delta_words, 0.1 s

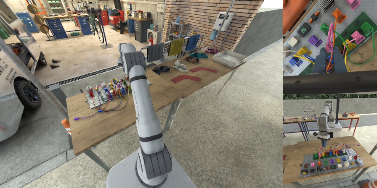R -147 498 828, -9 97 23, 98 12 -14, 13. Base. Camera 708, 0 70 72, 100 0 0

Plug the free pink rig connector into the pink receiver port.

R right 31 up 2 away 51 tipaway 6 ccw 2 tipright 2 close 13 B500500500
